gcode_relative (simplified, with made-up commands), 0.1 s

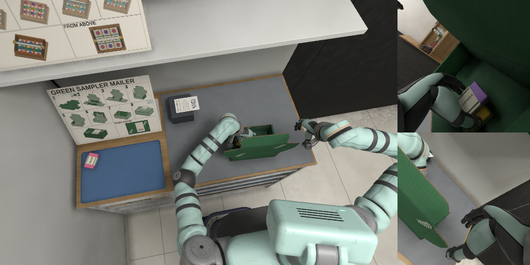R 410 -223 246, -14 1 -99, 99 -2 -14, 55, tips 13 6 105, 18 73 105, 3 73 105. L 501 -60 37, 0 1 -100, 7 100 0, 59, tips 13 -5 105, 18 -77 105, 3 -75 105. Base. Camera 164 220 1060, 37 -7 -93, -18 -98 0

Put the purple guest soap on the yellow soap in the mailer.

T1 G91 G1 X0.0 Y0.0 Z0.0 A0.0 B0.0 C0.0 S55.1
T2 G91 G1 X0.0 Y0.4 Z2.4
